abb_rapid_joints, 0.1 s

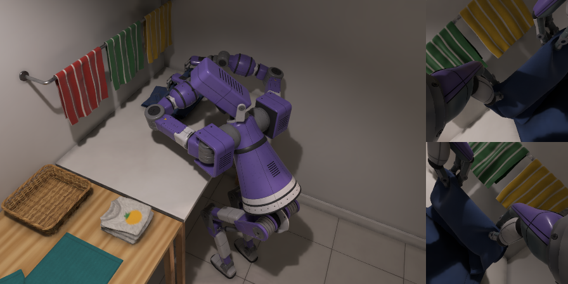R joints 124 59 -76 99 83 -33 -3, 667 -168 985, 51 21 -83, 59 62 52, 0, tips 25 42 122, 23 60 127, 5 54 125, -12 49 122. L joints 125 14 -77 109 19 -114 79, 597 1 984, 51 21 -84, -83 -16 -54, 2, tips 18 -39 124, 23 -57 127, 3 -56 126, -13 -50 122. Torso joints 264. Base. Camera -624 902 2032, 51 -52 -69, -67 -74 5
T_ROB_R: MoveAbsJ [124.3,58.6,-75.8,98.7,82.9,-33.3,-3.4], vmax, fine, tool0;
T_ROB_R: g_MoveTo 0.0;
T_ROB_R: Set_thumb [25.2,42.4,122.4];
T_ROB_R: Set_index [22.7,59.8,127.0];
T_ROB_R: Set_middle [4.8,53.7,124.8];
T_ROB_R: Set_ring [-12.4,48.8,121.9];
T_ROB_L: MoveAbsJ [124.9,14.0,-77.2,108.9,19.5,-114.0,79.3], vmax, fine, tool0;
T_ROB_L: g_MoveTo 2.2;
T_ROB_L: Set_thumb [17.5,-39.4,123.6];
T_ROB_L: Set_index [22.8,-57.1,126.6];
T_ROB_L: Set_middle [3.1,-56.1,125.8];
T_ROB_L: Set_ring [-12.9,-49.7,122.5];
Set_torso [263.6];
Set_base [0.0,0.0,0.0];

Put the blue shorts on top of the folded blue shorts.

T_ROB_R: MoveAbsJ [123.3,60.3,-76.1,100.7,82.3,-32.8,-2.6], vmax, fine, tool0;
T_ROB_R: Set_thumb [20.0,70.9,107.0];
T_ROB_R: Set_index [19.6,33.5,115.2];
T_ROB_R: Set_middle [4.6,44.9,119.9];
T_ROB_R: Set_ring [-12.4,48.7,121.9];
T_ROB_L: MoveAbsJ [125.0,13.8,-79.2,110.2,20.3,-114.9,81.9], vmax, fine, tool0;
T_ROB_L: g_MoveTo 0.0;
T_ROB_L: Set_thumb [19.9,-72.7,106.3];
T_ROB_L: Set_index [18.9,-32.6,115.3];
T_ROB_L: Set_middle [4.5,-44.5,120.3];
T_ROB_L: Set_ring [-12.0,-47.9,122.1];
Set_torso [264.5];
Set_base [-0.3,0.1,0.0];
